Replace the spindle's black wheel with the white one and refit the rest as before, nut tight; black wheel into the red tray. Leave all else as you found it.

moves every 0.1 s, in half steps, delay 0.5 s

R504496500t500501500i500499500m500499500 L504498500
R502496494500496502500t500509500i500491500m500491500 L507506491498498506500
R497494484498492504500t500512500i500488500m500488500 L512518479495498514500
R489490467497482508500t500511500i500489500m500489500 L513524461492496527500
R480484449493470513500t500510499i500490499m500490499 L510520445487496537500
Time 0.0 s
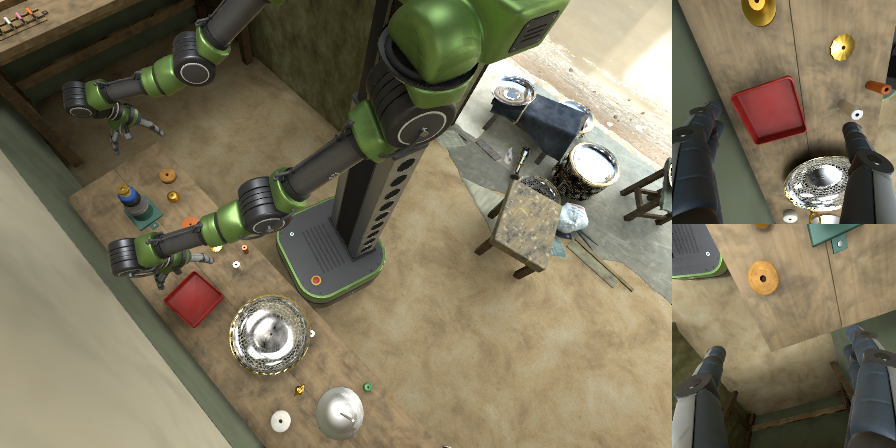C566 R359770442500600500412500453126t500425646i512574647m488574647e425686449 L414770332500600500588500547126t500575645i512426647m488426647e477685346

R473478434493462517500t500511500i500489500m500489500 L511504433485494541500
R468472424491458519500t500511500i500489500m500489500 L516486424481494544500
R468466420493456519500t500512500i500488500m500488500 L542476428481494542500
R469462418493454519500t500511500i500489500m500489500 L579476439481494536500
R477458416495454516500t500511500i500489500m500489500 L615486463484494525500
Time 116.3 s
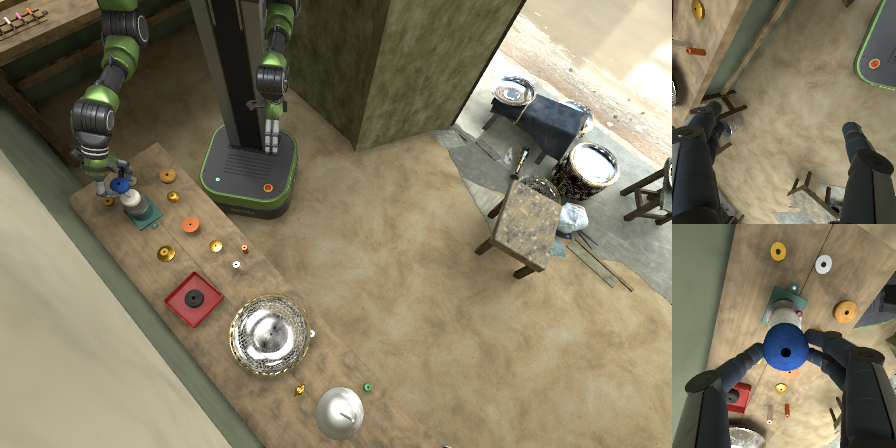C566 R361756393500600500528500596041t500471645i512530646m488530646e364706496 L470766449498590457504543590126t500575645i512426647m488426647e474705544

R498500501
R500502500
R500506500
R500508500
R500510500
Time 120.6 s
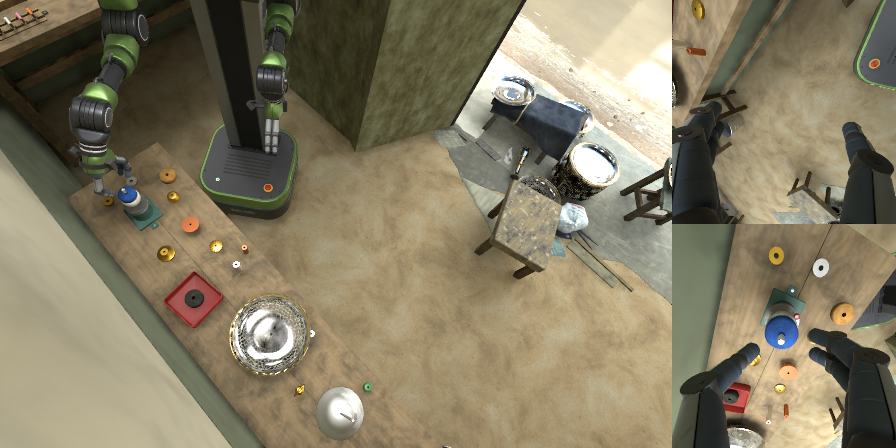C566 R359754396500600500529500596052t500465646i512534647m488534647e364706497 L470766449498590457504543590126t500575645i512426647m488426647e474705544

R474618552500516500500t500499500
R475618551500516500500t500499500
R477612549500514500500
R482592543500512500500
R488568532498508501500
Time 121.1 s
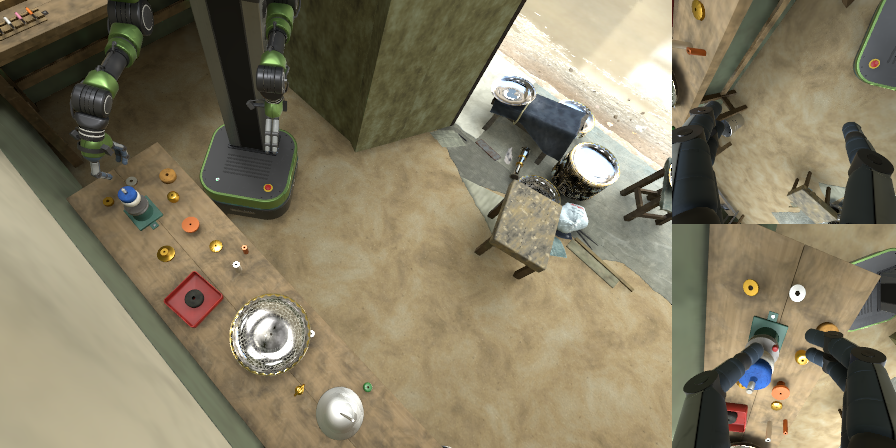C566 R351761411500600500538500593045t500469645i512531646m488531646e362710513 L470766450498590457504543590126t500575645i512426647m488426647e474706544

R492538518
hold
hold
hold
hold
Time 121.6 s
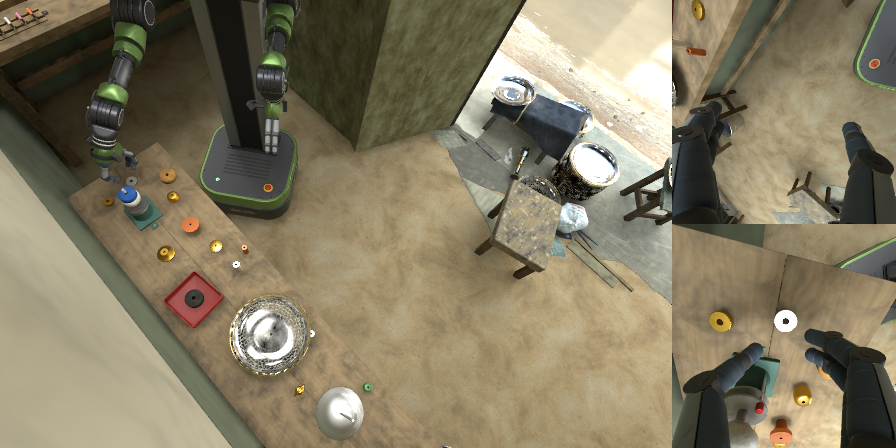C566 R346786421501600500548499588045t500468645i512530646m488531646e362711520 L470766449498590457504543590126t500575645i512426647m488426647e474706544

R500514503
R498530501
R497552503
R497562500
R498556501
R500538503
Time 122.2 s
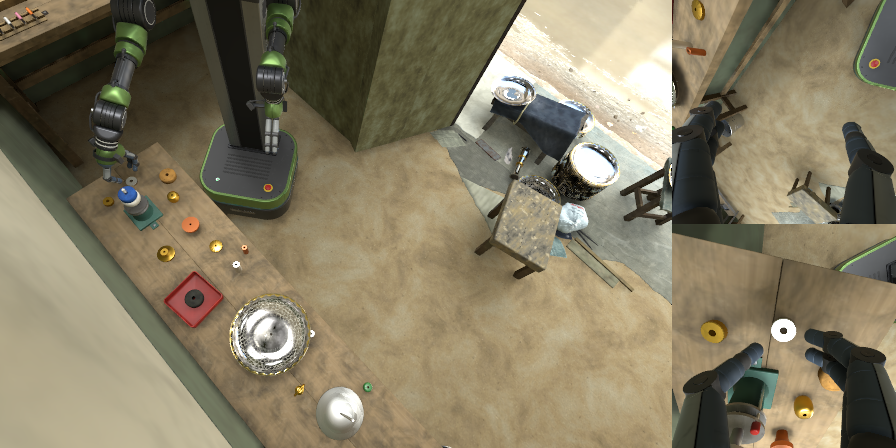C566 R345790423500600500549500587045t500468645i512530646m488531646e363711521 L470766449498590457504543590126t500575645i512426647m488426647e474706544

R500518503500500500500
hold
hold
R501500502t500504500i500496500m500497500
Rt500505500m500496500
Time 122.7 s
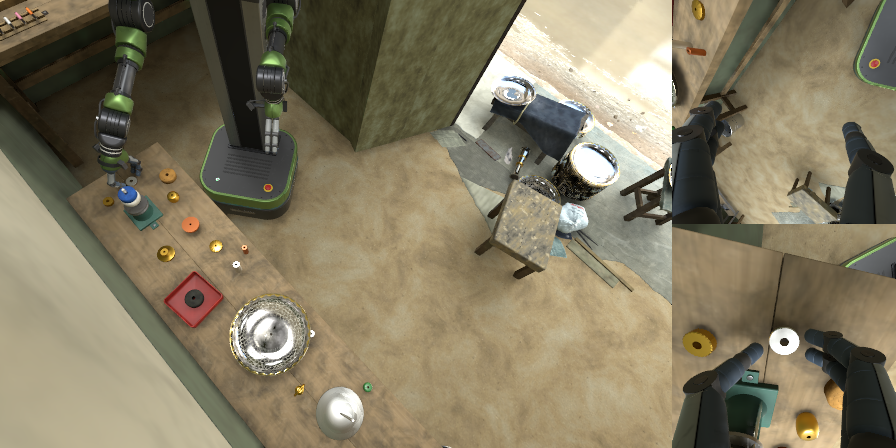C566 R345799423500600500549500587045t500468645i512530646m488531646e362711517 L470766449498590457504543590126t500575645i512426647m488426647e474706544

Ri500496500
Rt500505500i500496500m500496500
R500500503t500504500i500496500m500496500
Rt500504500i500496500m500496500
Rt500505500i500496500m500496500
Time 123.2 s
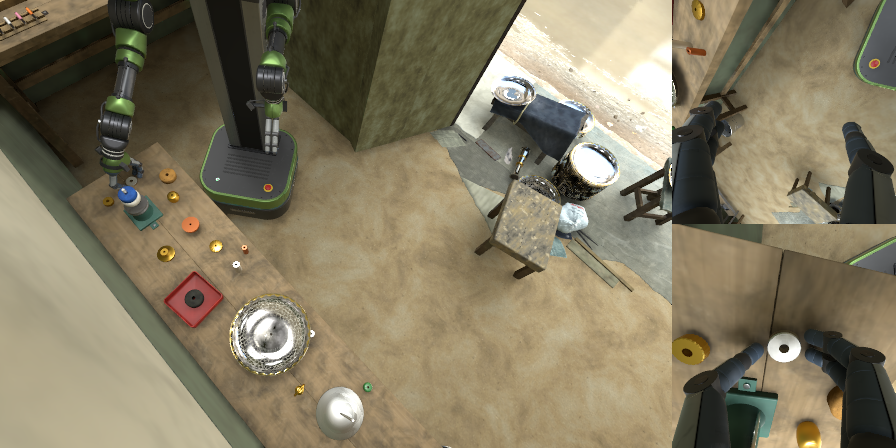C566 R345802423500600500549500587042t500470645i512529646m488530646e362710516 L470766449498590457504543590126t500575645i512426647m488426647e474706544

Rt500499500i500501500m500496500
Rt500502500i500499500m500499500
Rt500506498i500496499m500497499
Rt500510497i500493498m500495498
Rt500510497i500493498m500494498
Ri500492498m500493498
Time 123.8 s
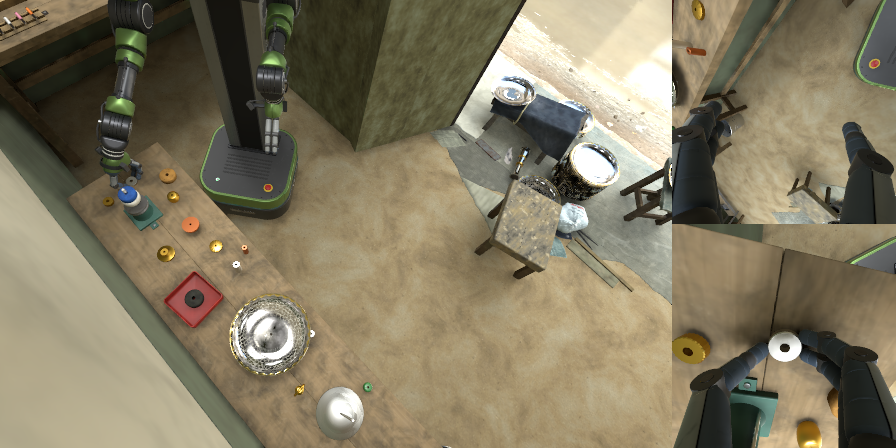C566 R345802423500600500549500587032t500475646i512524647m488524646e362710516 L470766449498590457504543590126t500575645i512426647m488426647e474706544

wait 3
R500490503
R500476503
R501450502
R502428499
R506408492500498500500
R510396484500494500500
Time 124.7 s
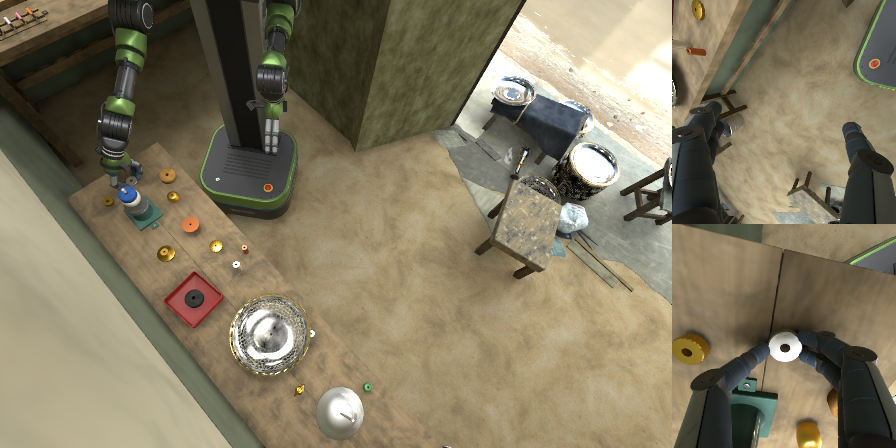C566 R345802423500600500549500587030t500476645i512523646m488523646e362710516 L470766449498590457504543590126t500575645i512426647m488426647e474706544

R518384469500490500500
R523378459500486500500
R527374452500484500500
R531374447502484499500
R534382441502482499500
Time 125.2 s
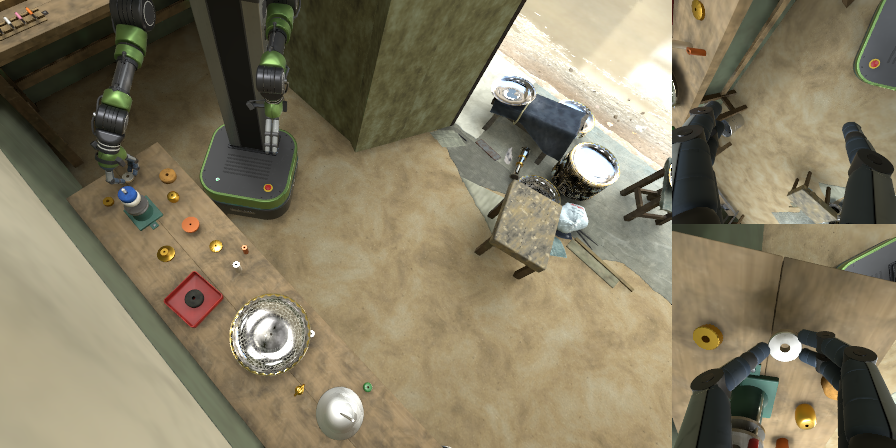C566 R345794423500600500549500587030t500476645i512523646m488523646e362711520 L470766449498590457504543590126t500575645i512426647m488426647e474706544

R537396433500482500500
R547426420500482500500
R552454407500484500500
R548486415500488500500
R536508434500490500500
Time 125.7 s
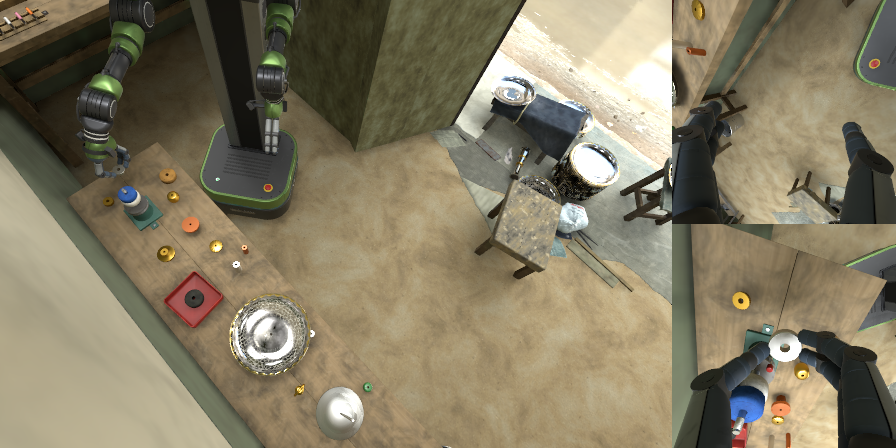C566 R349768414500600500541500591030t500476645i512523646m488523646e362710517 L470766449498590457504543590126t500575645i512426647m488426647e474706544

R522522465
R509522486
R503514497
R500506503499500498500
hold
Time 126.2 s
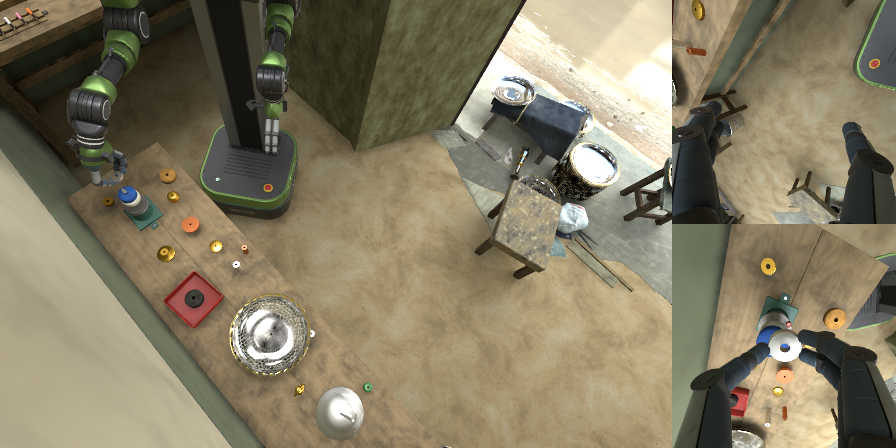C566 R357754400500600500531500595030t500476645i512523646m488523646e363707500 L470766449498590457504543590126t500575645i512426647m488426647e474706544

hold
hold
R500500500
R499502498
R499506498
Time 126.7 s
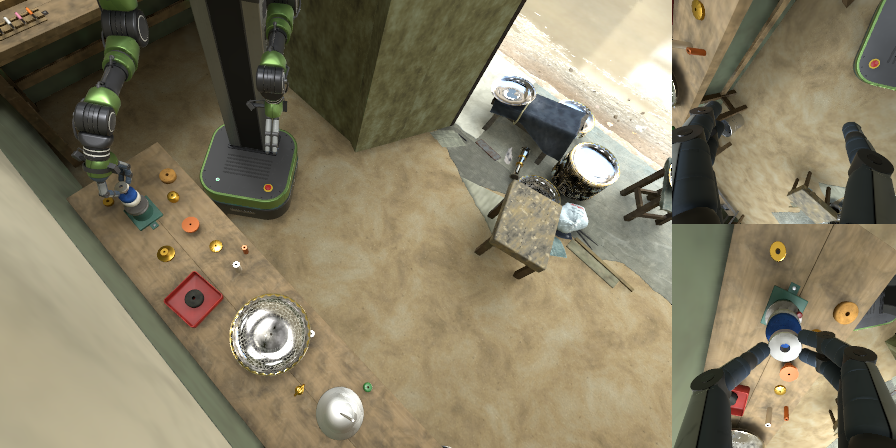C566 R361757393500600501527500596030t500476645i512523646m488523646e364706496 L470766450498590457504543590126t500575645i512426647m488426647e474705544

R498508501
R500510503
R500510503
hold
hold
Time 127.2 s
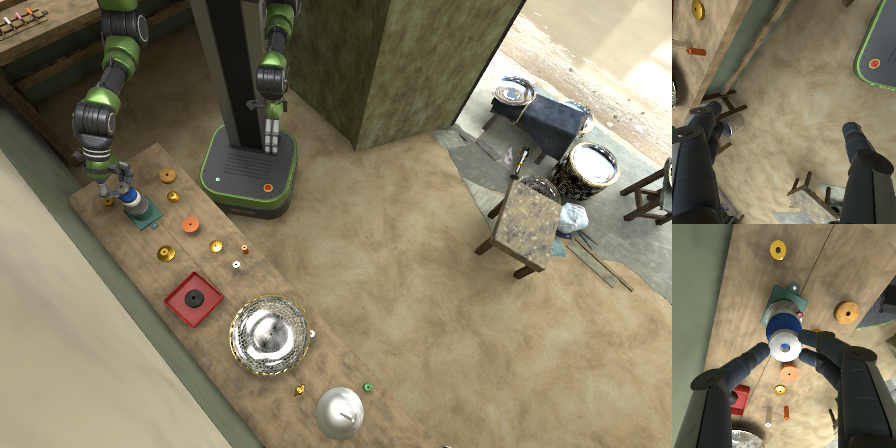C566 R361758393500600500527500596030t500476645i512523646m488523646e364706496 L470766449498590457504543590126t500575645i512426647m488426647e474705544

hold
hold
R500512503
R500526503
R500530503
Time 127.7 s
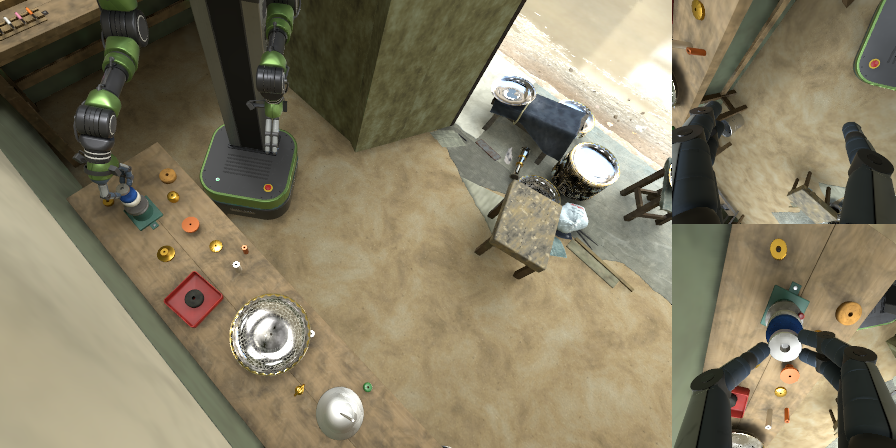C566 R361760393500600500527500596030t500476645i512523646m488523646e364706496 L470766449498590457504543590126t500575645i512426647m488426647e474705544

R500522503t500507499i500494499m500495499
Rt500502500i500498500m500498500
Rt500499500i500501500m500501500
Rt500498500i500502500m500502500
Rt500497500i500503500m500503500
Rt500496500i500504500m500505500
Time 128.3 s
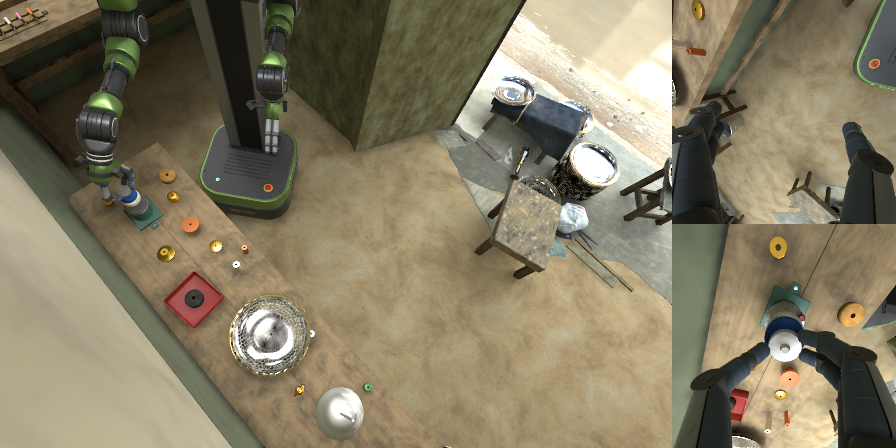C566 R361763393500600501527499596030t500476645i512523646m488523646e364706496 L470766449498590457504543590126t500575645i512426647m488426647e474705544

Rt500495500i500505500m500505500
hold
hold
hold
hold
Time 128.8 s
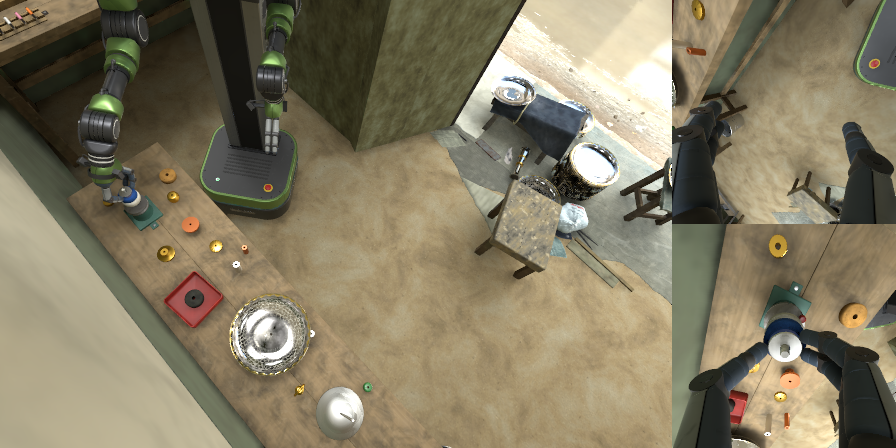C566 R361765393500600500527500596035t500473645i512526647m488526646e364706496 L470766449498590457504543590126t500575645i512426647m488426647e474705544

hold
R500488500
R500474500
R498452501
R494436505500502500500i500499500
R471438512500506500500t500504499i500497499m500497499
R442454522500510500500t500501500i500499500m500500501
R416486528500516500500t500504500i500497500m500497500
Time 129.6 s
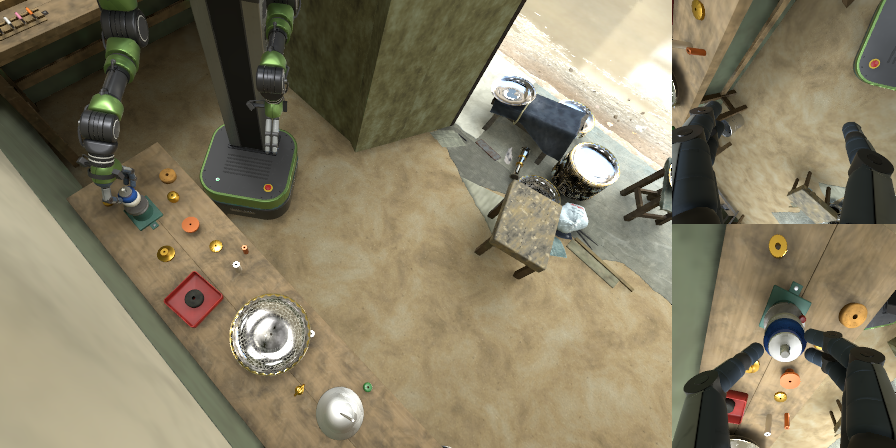C566 R361764393500600500527500596044t500469645i512530647m488530646e364706496 L470766449498590457504543590126t500575645i512426647m488426647e474705544

R403516532500520500500t500499501i500500501m500500501
R409554529500522500500
R425584526500522500500i500501500m500501500
R439608521500522500500t500499500
R449618518498522501500
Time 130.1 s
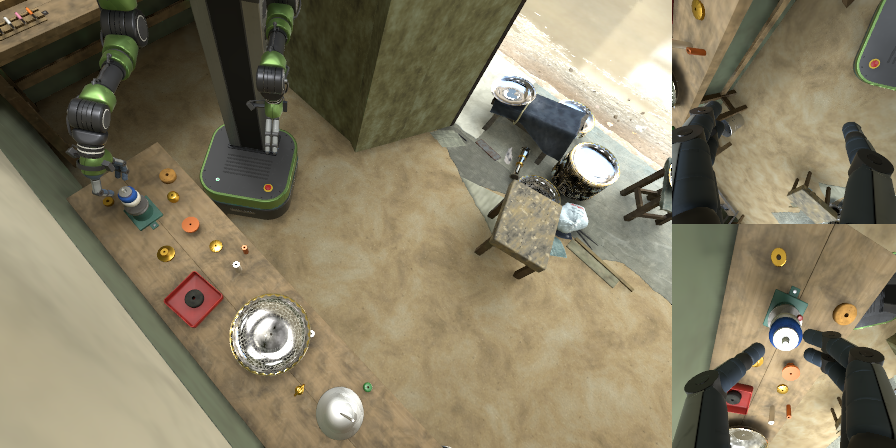C566 R357754394500600500530500595041t500471645i512529646m488529646e363706497 L470766449498590457504543590126t500575645i512426647m488426647e474705544

R452624518498522501500
R456620517498520501500
R462598514498518501500
R475572511498512501500
R485540508
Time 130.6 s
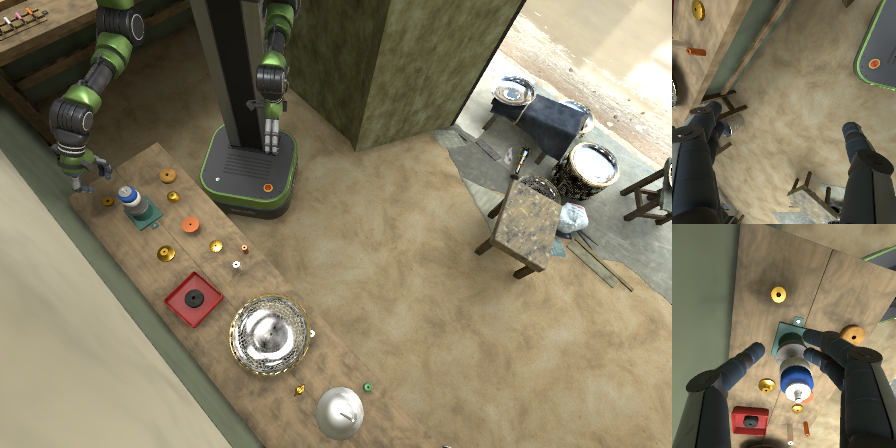C566 R340765399501600500543499590042t500470646i512529647m488529647e359707500 L470766449498590457504543590126t500575645i512426647m488426647e474706544

R494518505500504500500
hold
hold
hold
R500514500
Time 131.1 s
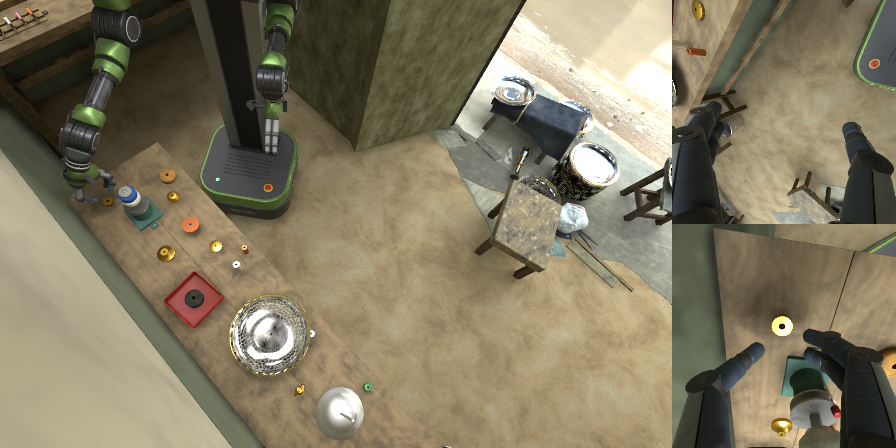C566 R331787402500600500555500583042t500470646i512529647m488529647e357706497 L470766449498590457504543590126t500575645i512426647m488426647e474705544

R500532500
R500550500
R500558500
R500548500
R500534503
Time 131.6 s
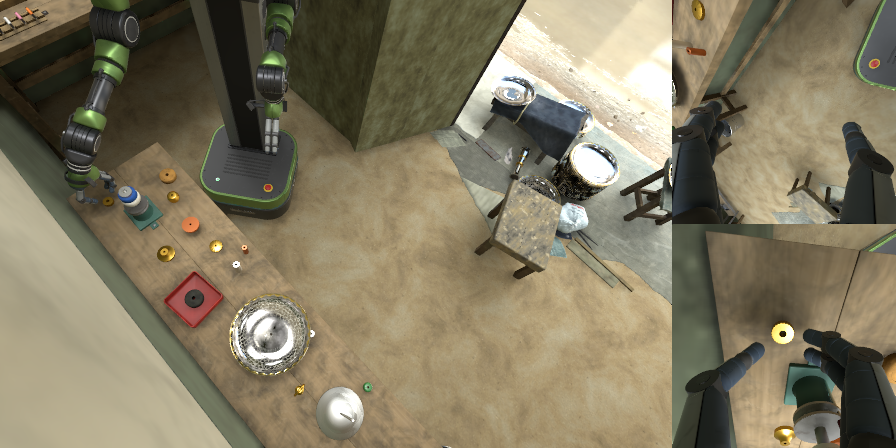C566 R330790402501600500557500582042t500470646i512529647m488529647e357706497 L470766449498590457504543590126t500575645i512426647m488426647e474705544

R501516502
hold
hold
Rt500505500i500496500m500496500
Ri500495500m500495500
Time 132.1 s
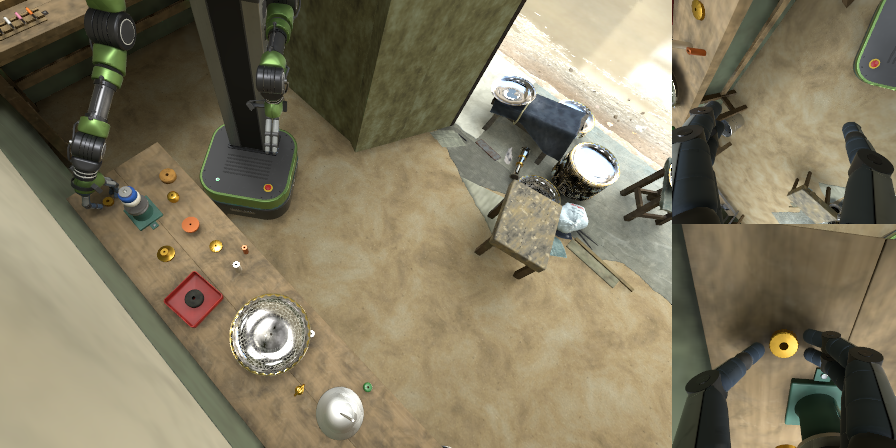C566 R330800402501600500557499582042t500470646i512529647m488529647e356703491 L470766449498590457504543590126t500575645i512426647m488426647e474706544

Rt500506500i500495500m500495500
Rt500506500i500495500m500495500
Rt500506500i500495500m500495500
Rt500506500i500495500m500495500
Rt500500499i500500499m500498500
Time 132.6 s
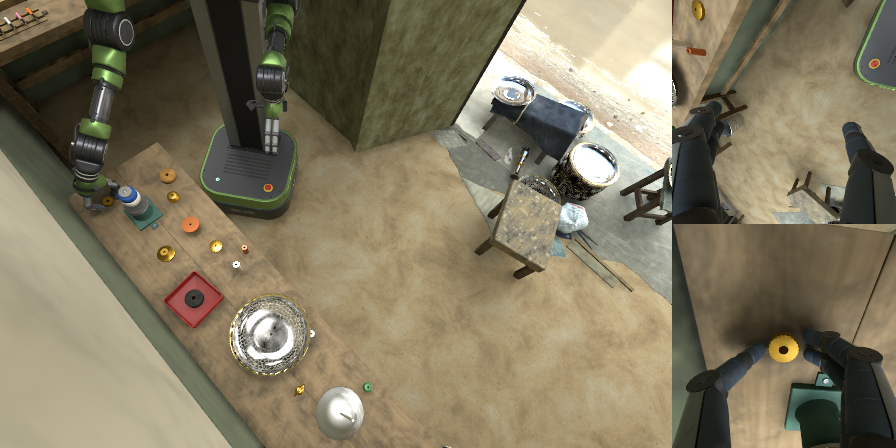C566 R331801402501600500557500582038t500472646i512527647m488528647e355703490 L470766449498590457504543590126t500575645i512426647m488426647e474705544

R500500503t500507497i500495498m500496498
Rt500513495i500491497m500491497
Rt500518493i500487496m500488496
hold
Rt500515494i500487496m500487496
Rt500515495
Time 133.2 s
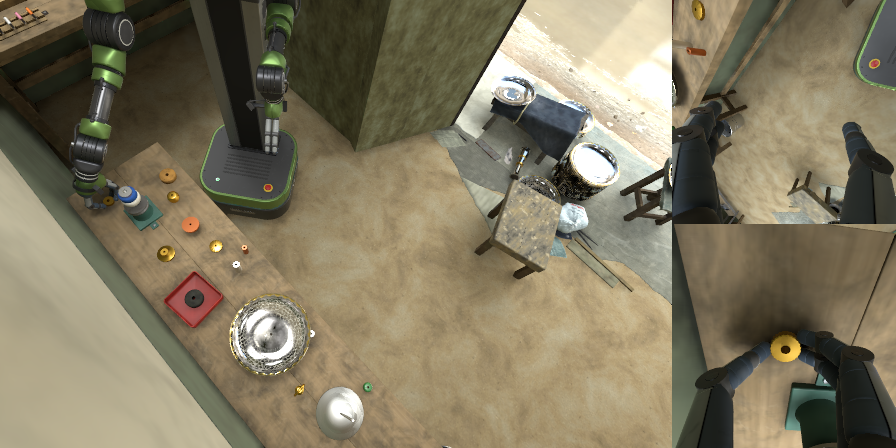C566 R330801402501600500557500582028t500477646i512523647m488522647e355703490 L470766449498590457504543590126t500575645i512426647m488426647e474705544

hold
hold
R500488500
R501474502
R501450502
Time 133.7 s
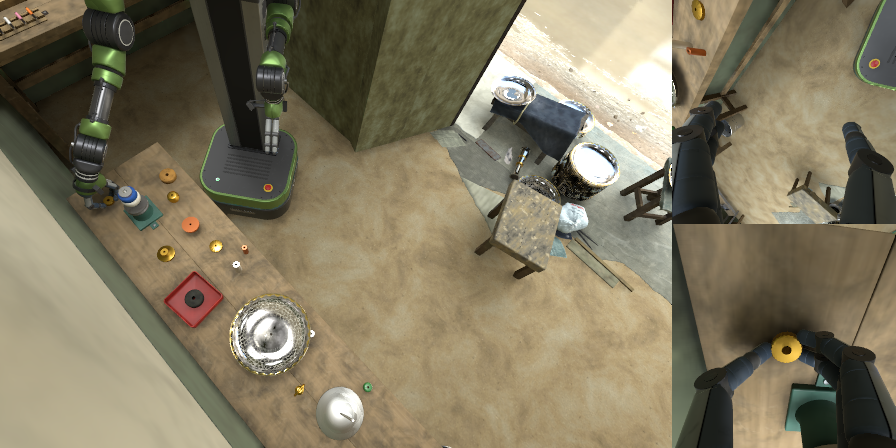C566 R330801402501600500557500582025t500480644i512522646m488522646e355703490 L470766449498590457504543590126t500575645i512426647m488426647e474705544

R503428503500498500500
R508408501500494503500
R519394497501490502500
R530384492500484500500
R540376489500478500500
R548372488500474500500
R552372487500472500500
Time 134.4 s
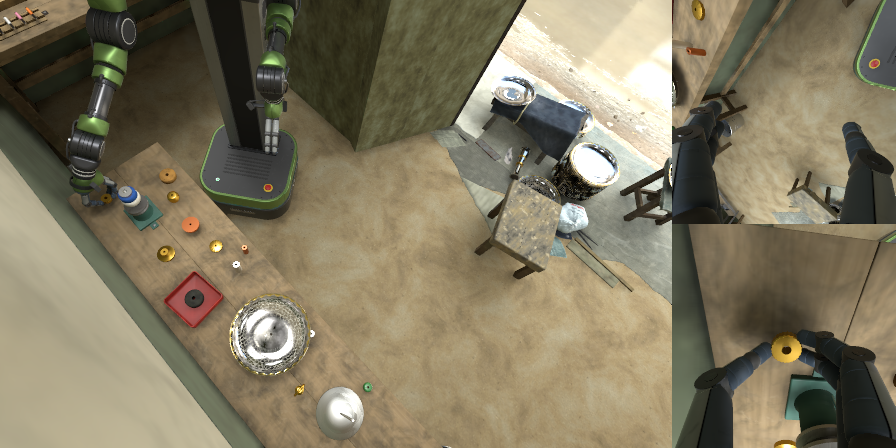C566 R330795402500600500557500582025t500480645i512522646m488522646e356705494 L470766449498590457504543590126t500575645i512426647m488426647e474705544

R561384484500472500500
R572400482502472499500
R591428476502474499500
R603456472502474499500
R592488475500480500500
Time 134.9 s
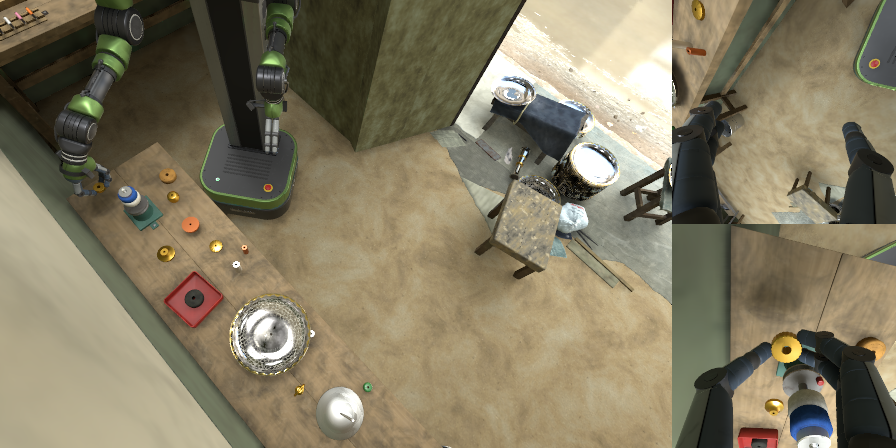C566 R336772400499600500547500588025t500480645i512522646m488522646e359707500 L470766449498590457504543590126t500575645i512426647m488426647e474706544

R569512482500484500500
R539522493
R517522496
R506516500
R501506502499500498500
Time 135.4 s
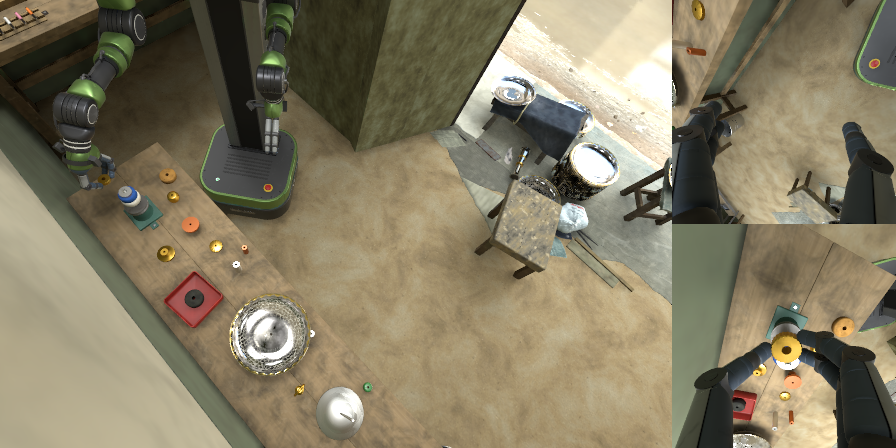C566 R352754396500600500529500596025t500480645i512522646m488522646e362706498 L470766449498590457504543590126t500575645i512426647m488426647e474706544

R500502503
hold
hold
R499500498
R497502497
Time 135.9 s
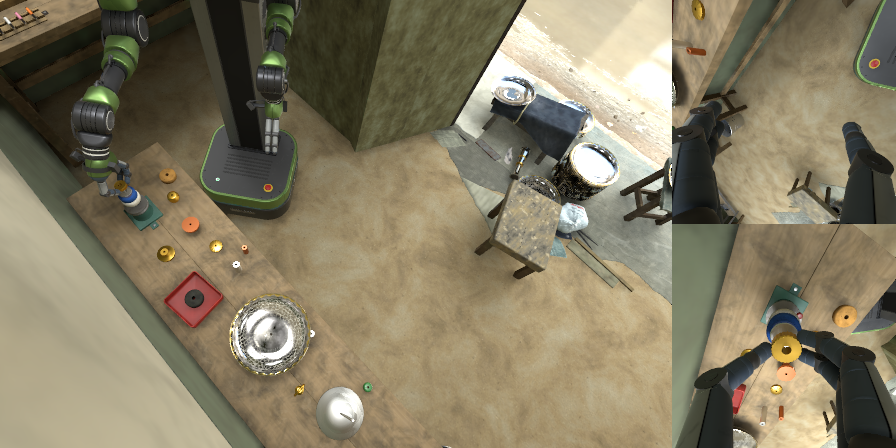C566 R361757393499600500522500597025t500480645i512522646m488522646e364706496 L470766449498590457504543590126t500575645i512426647m488426647e474705544

R497504497
R499508498
R500508500
R500508503
R500506503t500514496i500486496
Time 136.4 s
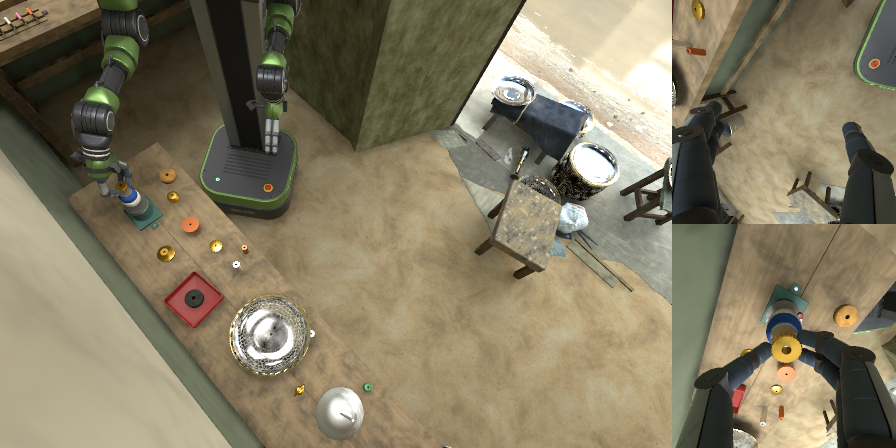C566 R361758393500600500522500597025t500480645i512522646m488522646e364706496 L470766449498590457504543590126t500575645i512426647m488426647e474705544

hold
hold
hold
hold
R498500501t500511496i500490497m500490497
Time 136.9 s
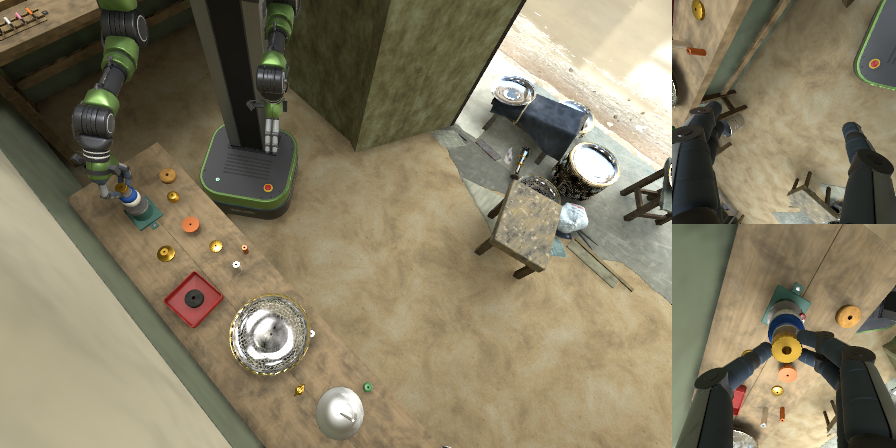C566 R360759392500600500522500597025t500480645i512522646m488522646e364705496 L470766449498590457504543590126t500575645i512426647m488426647e474705544

R498502501500508500500t500504499i500497499m500497499
R498502501500546500500t500501500i500499500m500499500
R497502503500588500500i500499500m500499500
R495502504500622500500t500501500
R495502504498638501500
R497500505500644503500
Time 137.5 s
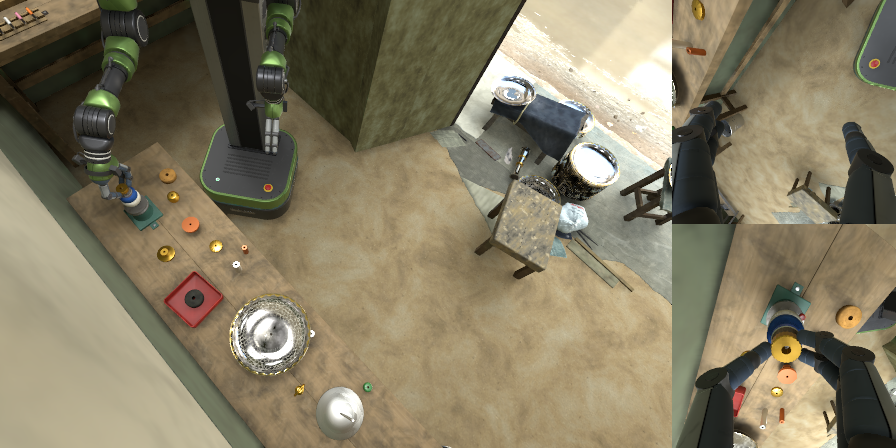C566 R361760392500600500522500597025t500479645i512522646m488522646e364706496 L470766449498590457504543590126t500575645i512426647m488426647e474706544

R498500504500646503500t500503499
R498500504500646503500i500498500m500497500
R498498504500644503500t500504499
R500498506501644502500m500496499
R500498506501636502500t500499499i500503500m500501499
